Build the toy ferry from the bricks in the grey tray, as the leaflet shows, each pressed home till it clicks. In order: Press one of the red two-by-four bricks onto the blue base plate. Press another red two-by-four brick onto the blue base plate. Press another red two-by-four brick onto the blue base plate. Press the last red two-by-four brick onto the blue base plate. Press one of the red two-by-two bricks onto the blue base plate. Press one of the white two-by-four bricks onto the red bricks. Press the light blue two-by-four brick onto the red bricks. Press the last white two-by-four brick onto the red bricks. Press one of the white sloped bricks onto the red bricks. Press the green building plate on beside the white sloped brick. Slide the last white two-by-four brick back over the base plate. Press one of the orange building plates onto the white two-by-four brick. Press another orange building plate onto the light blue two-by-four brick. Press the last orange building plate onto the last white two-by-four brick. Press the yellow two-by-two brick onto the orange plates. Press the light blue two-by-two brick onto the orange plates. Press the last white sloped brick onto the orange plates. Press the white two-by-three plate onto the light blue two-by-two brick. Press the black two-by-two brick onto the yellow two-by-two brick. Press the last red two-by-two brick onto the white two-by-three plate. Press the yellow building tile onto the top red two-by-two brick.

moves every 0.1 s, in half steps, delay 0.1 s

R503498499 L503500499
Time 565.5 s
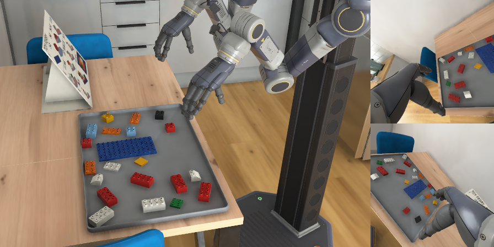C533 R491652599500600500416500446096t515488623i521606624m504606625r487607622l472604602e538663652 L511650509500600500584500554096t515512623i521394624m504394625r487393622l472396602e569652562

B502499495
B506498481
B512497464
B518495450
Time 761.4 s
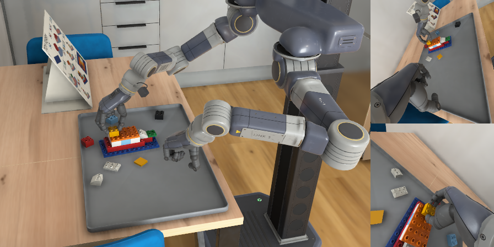C533 R440703560500600500406500467026t515527624i523568625m506568625r490542556l478541551e488677640 L497688494500600500576500434026t516482607i517425608m507457574r490460566l479461560e591646461

hold
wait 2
R505500503
R507500504500498500500
R505500503
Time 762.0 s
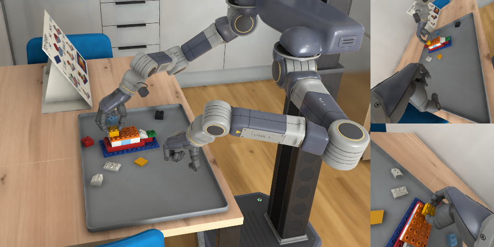C533 R440703560500600500406500467026t515527624i523568625m506568625r490542556l478541551e488678640 L497688494500600500576500434026t516482607i517425608m507457574r490460566l479461560e591646461

hold
R502500501
R502504501
R501510503
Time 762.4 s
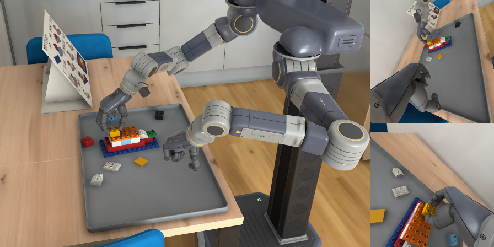C533 R440703560500600500406500466026t515527624i523568625m506568625r490542556l478541551e488678640 L497688494500600500576500435026t516482607i517425608m507457574r490460566l479461560e591646461

R501518503
R501528503
R501530503
R503530502t503530489i498485496m500487495
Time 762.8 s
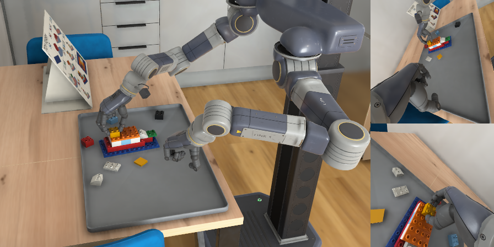C533 R440704560499600499406499466026t515527624i523567625m506567624r490542556l478541551e489679640 L498688494500600500576501434026t516482607i517425608m507457574r490459566l479461560e591646461

Rt504533487i498484495m499486495 L497500501
hold
Rt504534486m499486495
hold
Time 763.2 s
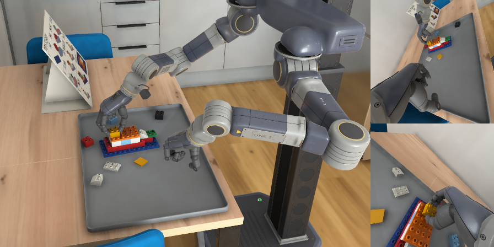C533 R440705560498600499406498466025t515527624i523567625m505567624r490542556l478541551e489679640 L498688494500600500576501434026t516482607i517425608m507457574r490460566l479461560e590646461

R502526504
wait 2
R502512504t502518495i499492498m500493498
R502502504t500501500i500500501m500499500
R502500504t500498500i500501500m500501500
R503498502t500498500i500502500m500502500
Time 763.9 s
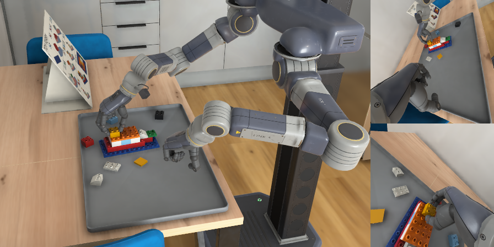C533 R440704560500600500406500466028t515525624i523568625m506568624r490542556l478541551e489679640 L497688493500600500576500435026t516482607i517425608m507457574r490460566l479461560e591646461

R503482502t500497500i500503500m500503500
R502468508t500492500i500508500m500508500r500499502l500499501
R495472533500492500500t500492500i500508500m500509501r500497503l501497503e497492527
R489490560500484500500t500494500i501505500m500505501r500498506l501498505e510504554
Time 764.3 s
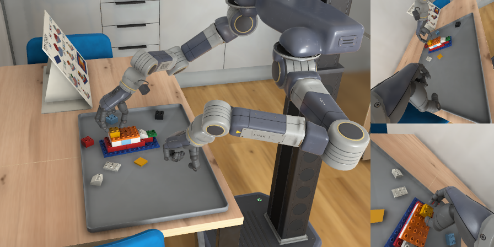C533 R440700561500600500406500465039t515520624i523574625m506574624r490542557l478541551e488678640 L497688493500600500576501435026t516482607i517425608m507457574r490460566l479461560e591646461

R486512579500476500500r500499504e526516570
R485528588498468499500m501500500r500500503e538522576
R484532590498464499500r500500502l500500504
R483532587500464500500i500501500r500500502
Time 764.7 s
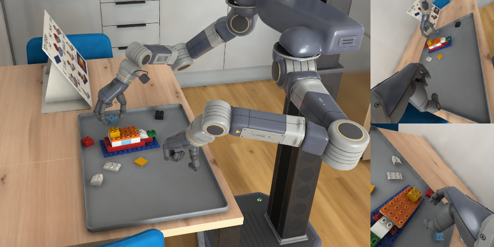C533 R436704578500600500415500447046t514516624i524577625m506577625r490540562l479539556e493680654 L497688494500600500576500434026t516482607i517425608m507457574r490460566l479461560e591646461

R485530584500466500500r500500502
R486528579500470500500r500500502
R490522563500480500500r500500502
R494514542502490501500r500500502
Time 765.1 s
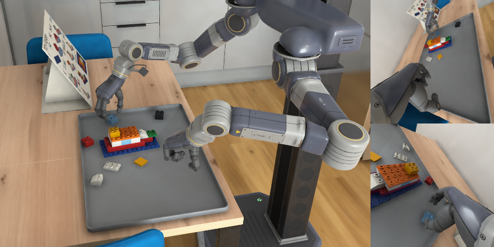C533 R433710596500600499430500428047t514516624i524578625m507577625r490540564l478539559e502684666 L497688494500600500576500435026t516482607i517425608m507457574r490460566l479461560e591646461

R497508519
hold
R502498501
hold
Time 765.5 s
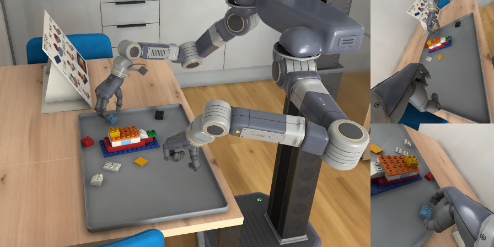C533 R432712600500600500432500426047t514516624i524578625m507577625r490540566l479539559e504684668 L497688494500600500576500435026t516482607i517425608m507457574r490460566l479461560e591646461

hold
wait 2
R502518501t501508500i500492500m500492500
R502532501t501512500i500488500m500489500e508508498
R502526501i500488500m500489500e506504502
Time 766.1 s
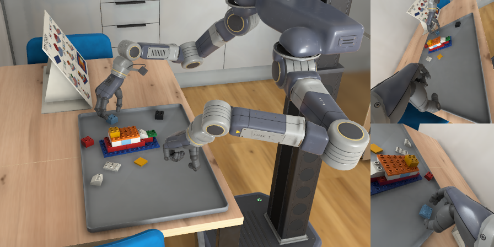C533 R432713600500600500432500426045t515517624i524576625m507576625r490540566l479539559e504685668 L497688494500600500576500434026t516482607i517425608m507457574r490460566l479461560e591646461

R501512503t500509500i500495500m500496500
Rt500503499i499498499
R502500501t501517495i498491497m499492497r500501498l500500498
Rt503529489i498484495m499485494r500500497l501500497
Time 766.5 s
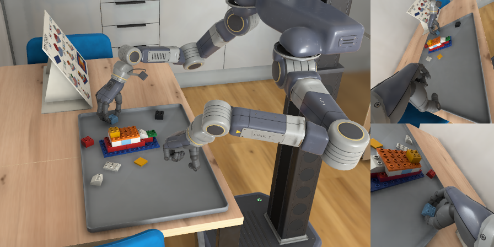C533 R432717600500600500432500426029t515525624i524568626m507568625r490540566l479539559e505685668 L497688494500600500576500435026t516482607i517425608m507457574r490460566l479461560e591646461

Rt504533487i498482494m499483493
Rt504533487i498481494m499483493r500500497l501501497
Rt503533487r500500497
R502496501l501501498
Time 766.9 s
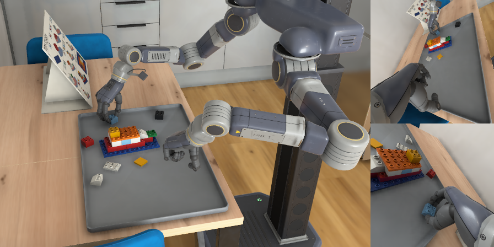C533 R432717600500600500432500426025t515526624i524567625m506567625r490540562l479540556e505685668 L497688494500600500576500435026t516482607i517425608m507457574r490460566l479461560e591646461

R502480501r500500497l500500498
R503462499t503531488i498483495m500484494l500500498
R509448487500492500500t503530489i498484495m500485494r500501497l500500498
R515444474498482499500t503528490m499486495l500501498
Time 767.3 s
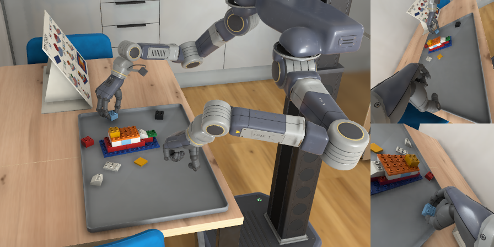C533 R432711599500600500433500426026t515526624i524567625m507567625r490540559l479540553e504684668 L497688494500600500576500435026t516482607i517425608m507457574r490460566l479461560e591646461

R519456467498472499500t503527491i498485496r500501498
R519474467500466500500t503526491i498486496m499487495
R522486464500464500500t503525492r499501499l500501499
R522492464500464500500t503524492m500488495r499501499
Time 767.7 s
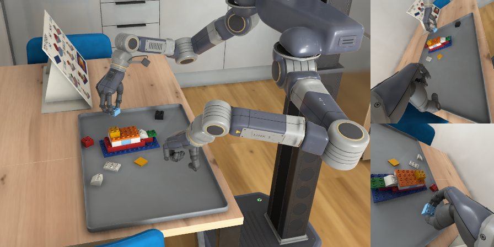C533 R436703592500600500451500413026t515526624i524567625m506567625r490541557l479541552e498679667 L497688494500600500576500435026t516482607i517425608m507457574r490459566l479461560e591646461

R522494464500464500500i498487496
R523492462500464500500t502523493r500501499e477482485
R523492462498464499500t502524492
R522494464498464499500t502525492i498486496
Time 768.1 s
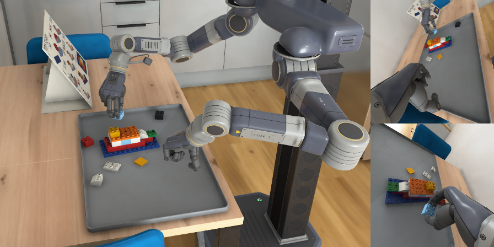C533 R441702583500600500477500403026t515526624i524567625m506567625r490542556l478542551e493676663 L497688494500600500576500435026t516482607i517425608m507457574r490460566l479461560e591646461

R523494462500464500500
R523492462499464502500t502527491m499487495
R522494464497464501500
R522494464500464500500
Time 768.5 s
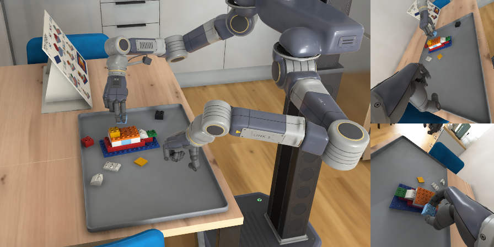C533 R445701574500600500506500400026t515526624i523567625m506567625r490543556l478542551e488673657 L497688493500600500576500435026t516482607i517425608m507457574r490460566l479461560e591646461

R524492461500464500500i499485495
R527494460500468500500
R521506468500478500500
R513520480500490500500e497498483
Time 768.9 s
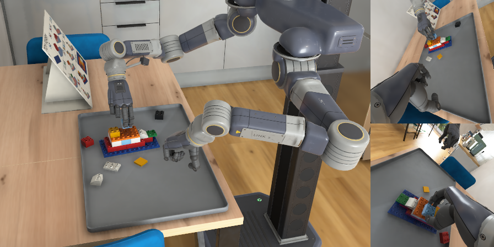C533 R450700566500600500531500405026t515526624i524566625m506567625r490543556l478542551e484669649 L497688493500600500576500435026t516482607i517425608m507457574r490460566l479461560e591646461

R507520490
R503512499
R501506503
hold
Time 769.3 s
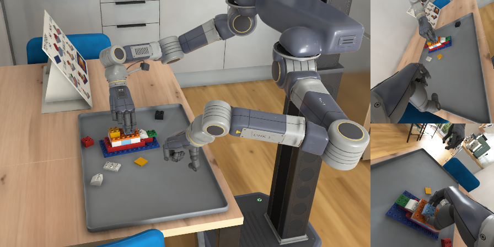C533 R452703563500600500533500406026t515526624i524566625m506567625r490543556l478542551e484670647 L497688493500600500576500434026t516482607i517425608m507457574r490460566l479461560e591646461

hold
R501502503500498500500
hold
R501500503500500500500
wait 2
R502500501
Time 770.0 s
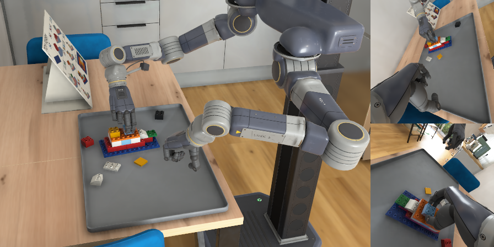C533 R451703563500600500534500406026t515526624i524566625m506567625r490543556l478542551e484670646 L497688493500600500576500435026t516482607i517425608m507457574r490460566l479461560e591646461

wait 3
R502502501
R502504501
R502510501
R502518501
R501526503
R501530503
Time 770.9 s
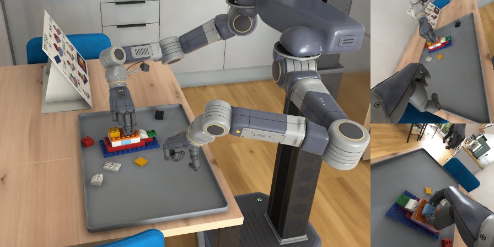C533 R452704563500600500534500406026t515526624i524566625m506566625r490543556l478542551e484670646 L498688494500600500576500434026t516482607i517425608m507457574r490460566l479461560e591646461

R501530503t503529490m500487495
Rt503531489i497485496m500486495
Rt504533488i497484495
Rm499486495
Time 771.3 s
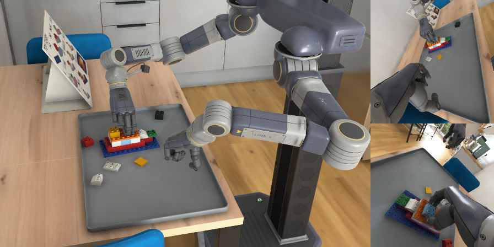C533 R452705563500600499534499406025t515525624i524565625m507566624r490543556l478542551e485671646 L498688494500600500576501434026t516482607i517425608m507457574r490460566l479461560e591646461

hold
hold
R501512503t502517496i499492498m500493498 L482506505500496500500t500495500i500505500
R501502503t501500500i500499500m501500500 L465514513500488500500
R501500503t500498500i500501500m500501500 L458518516498478499500i500505500
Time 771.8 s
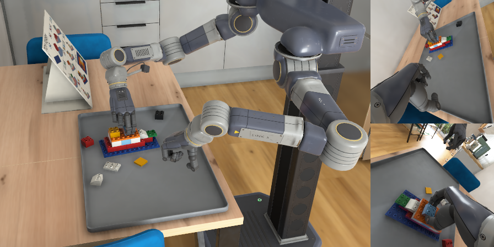C533 R452705563500600500534500406026t515525624i524566625m507566624r490543556l478542551e484671646 L495689494500600501577501437023t516480607i517427608m507457574r490460566l479461560e589646461

R502498504t500498500i500503500m500503500 L461516515498468499500
R502480504t499497500i500504500m500504500 L466512516499464502500e477486494
R503462509500502500500t500496500i500505500m500505500r500499502l500499501 L471512514501464503500t500502500e479486496
R507456536500506500500t500497500i500505500m500504501r500497503l501497503 L472512513501464503500t500500499i500504499r500500499l500500499e473486497
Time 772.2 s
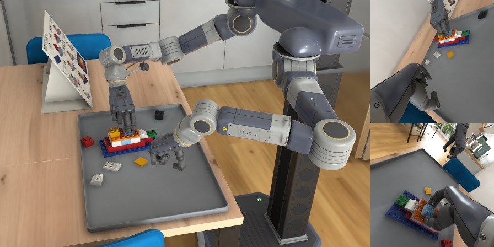C533 R451702563500600500534500406033t515521624i524569625m507569624r490543556l478542551e484670646 L486693497500600500590500457018t516477607i517431608m507457574r490460566l479461560e583644460

R512462565500512500500t500499500m499503501r500498506l501498505 L471512512500464500500t500501500i500501500r500501500l500500499
R514472591500522500500r500499504l500499504e531514576 L471512514500462500500t500498499i500502499
R517482605500530500500r500500503e546524586 L471512514499462502500t501493498i501505498m500500498r500500498l500500498
R517486608500534500500m500501500r500500502l500501503e557528581 L471512512500464500500t501498500i500499500m500500501r500499500l500500501
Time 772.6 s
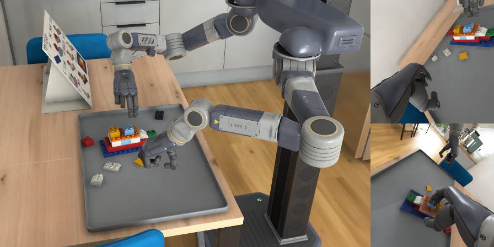C533 R454695579500600500521500402039t515519624i524573625m506573625r490540561l478539555e487671657 L479696499500600500599500484017t516477606i517433607m507457574r490460566l479461559e576642459

R519488606499534497500r500500502e562526573 L471512512500462500500
R517488605501534498500r500500502l501500502 L471514512500462500500r500500501
R517486605500536500500r500500502l500500501 L471514512500462500500
R517486605500536500500r500500502 L470514509500462500500
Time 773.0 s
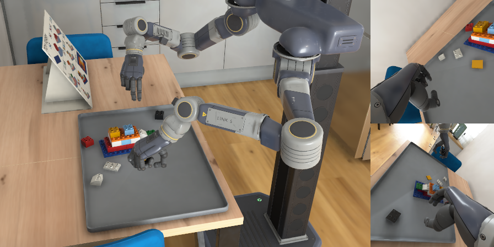C533 R457692603500600500494500400039t515519624i524573625m506574625r490540564l479540558e501677674 L472699502500600500599500512016t517475606i517432607m507457575r490460566l479461560e566644460

R517486605501534498500r500500502l500500501 L471512512499464502500
R517486600501530498500e559508537 L471512512499464502500
R517488590503524499500e553502533 L472514510500462500500
R512492568501514498500l501499501 L472514510500462500500
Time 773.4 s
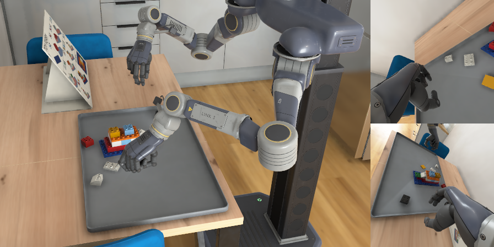C533 R460689626500600500469500405039t515519624i524573625m506574625r490540566l478540559e517681684 L465702504500600500592500540016t517475606i517432607m507457575r490460566l479461560e553649463

R507494543500506500500 L469512511500464500500
R504496522 L469514511500464500500e441508531
L472514510500464500500e441506535
L472512510500464500500e444508537
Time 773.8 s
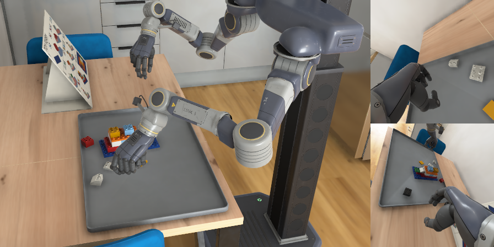C533 R462688634500600500464500407039t515519624i524573625m506574625r490540566l479539560e523682687 L458705506500600500577500564016t517475606i517432607m507457575r490460566l479461560e540652470

L472512510500464500500
L472512510499464502500
L472514510499464502500
L470514509500462500500
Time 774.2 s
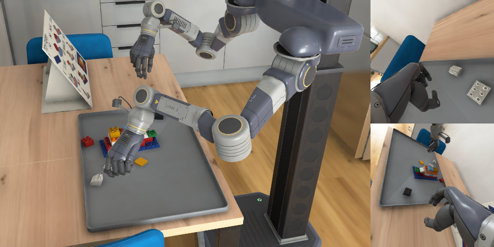C533 R462688634500600500465500406039t515519624i524573625m506574625r490540566l479539560e523682687 L451708508500600500556500583016t517475606i517432607m507457575r490460566l479461560e528654478

L470512509500462500500
L472512510500464500500e455500554
L471514512500464500500e455494557
L463514512499464502500
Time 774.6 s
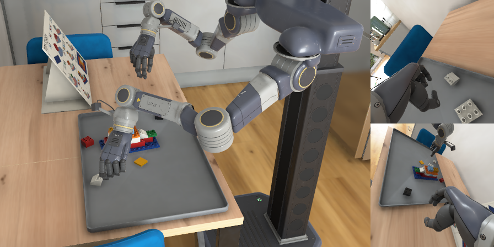C533 R461688634500600500465500406039t515519624i524573625m506574625r490540566l479539560e523682687 L444712511500600500530500596016t517475606i517432607m507457575r490460566l479461560e518656489

L461516512500468500500
L463516512500478500500
L469514511499488502500
L482506505499494502500
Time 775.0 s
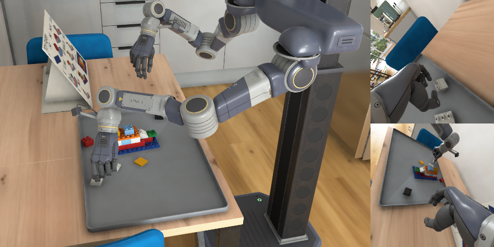C533 R461688634500600500465500406039t515519624i524573625m506574625r490540566l479539560e523682687 L435716514500600500509500600016t517475606i517432607m507457575r490460566l479461560e509655504

hold
hold
L504500498
hold
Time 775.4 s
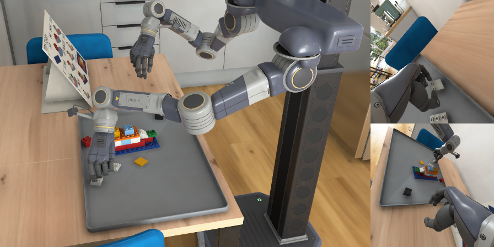C533 R462688634500600500465500406039t515519624i524573625m506574625r490540566l479539560e523682687 L434716514500600500507500600016t517475606i517432607m507457575r490460566l479461560e507655508

hold
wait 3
R502498497 L502498497
hold
hold
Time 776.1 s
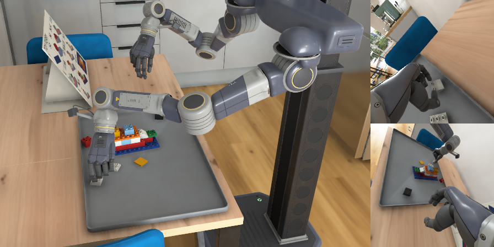C533 R462688634500600500465500406039t515519624i524573625m506574625r490540566l479539560e523682687 L434716514500600500507500600016t517475606i517432607m507457575r490460566l479461560e507655508

hold
L506504494
L507506493
L506506494
L502504497
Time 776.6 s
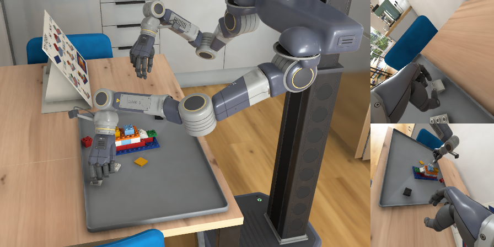C533 R461688634500600500465500406039t515519624i524573625m506574625r490540566l479539560e523682687 L434717513500600500507500600016t517475606i517432607m507457575r490460566l479461560e508656507

L501504498
L503502499
hold
hold
L503500499t500496500i500504501
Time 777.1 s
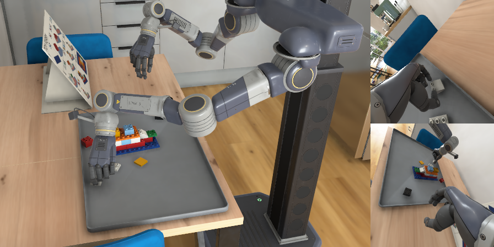C533 R461688634500600500465500406039t515519624i524573625m506574625r490540566l479539560e523682687 L434718513500600500507500600016t517475606i517432607m507457575r490460566l479461560e508656507

Lt500495500
Li500505500
Lt500499500i500501500
Lt500498499i501504498m500500499r500500499l500500499
Lt500498498i501504498m500500497r500500498l500500498
Lt501497498i501505498r500500497l501500497
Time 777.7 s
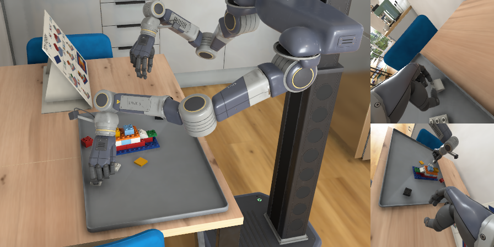C533 R462688634500600500465500406039t515519624i524573625m506574625r490540566l479539560e523682687 L435718513500600500507500600011t517472607i517435608m507457575r490460566l479461560e508656507

Lm500500497
Lt500496499m500500497r500499498l501499498
Li501505499m500500497r500499498l500499498
Lt500495498i501506498m500500497r500499498
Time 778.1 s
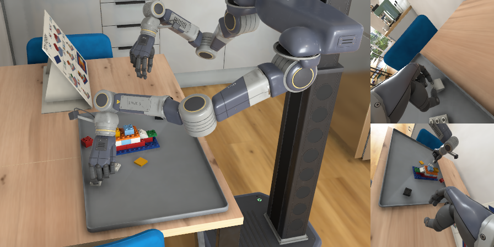C533 R462688634500600500465500406039t515519624i524573625m506574625r490540566l479539560e523682687 L435718513500600500507500600010t518471606i518436607m507457571r490460563l479461557e508656507

Lt500494498i501507498m500500497r499500497l500500498
Lt500493497i501508497l500499498
hold
Lt500492496i501509496m500499498r500499498l500499498
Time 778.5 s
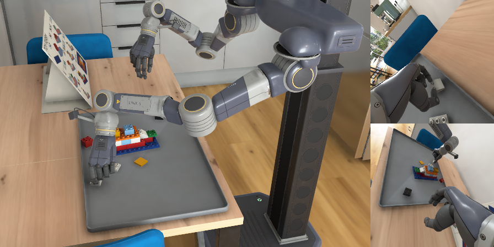C533 R462688634500600500465500406039t515519624i524573625m506574625r490540566l479539560e523682687 L434718513500600500507500600010t518471607i518436608m507457567r490459560l479460554e508656507

L503498499
L504480501t501490496i502510496m500499498r500499498l500499498
L504460505500502500500m500499498r500499498
L509456516500514500500
L516462527500526500500
